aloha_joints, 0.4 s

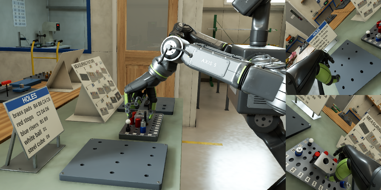R joints 115 17 -116 112 65 -64 99, 469 2 77, 0 2 -100, 100 9 0, 45, tips 15 5 124, 15 88 125, 6 43 73, -10 39 64, -22 40 57. L joints 83 89 -66 117 85 -70 20, 423 386 156, 0 0 -100, -99 17 0, 28, tips 15 -17 124, 15 -77 125, 6 -43 75, -10 -40 66, -22 -39 60. Torso joints 409. Base. Camera 296 1172 399, 14 -96 -22, -99 -15 2
[1.451, 1.554, -1.158, 2.047, 1.489, -1.220, 0.347, 0.29, 0.015, -0.017, 0.124, 0.015, -0.077, 0.125, 0.006, -0.043, 0.075, -0.010, -0.040, 0.066, -0.022, -0.039, 0.060, 1.998, 0.298, -2.027, 1.949, 1.140, -1.114, 1.727, 0.47, 0.015, 0.005, 0.124, 0.015, 0.088, 0.125, 0.006, 0.043, 0.073, -0.010, 0.039, 0.064, -0.022, 0.040, 0.057, 0.409, 0.000, 0.000, 0.000]

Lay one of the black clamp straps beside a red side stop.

[1.451, 1.554, -1.158, 2.046, 1.489, -1.221, 0.346, 0.29, 0.015, -0.017, 0.124, 0.016, -0.078, 0.125, 0.006, -0.043, 0.075, -0.010, -0.040, 0.066, -0.021, -0.039, 0.060, 2.053, 0.554, -2.058, 1.976, 1.322, -0.764, 0.994, 0.46, 0.015, 0.006, 0.124, 0.015, 0.088, 0.125, 0.006, 0.044, 0.074, -0.010, 0.041, 0.066, -0.021, 0.040, 0.059, 0.409, 0.000, 0.000, 0.000]
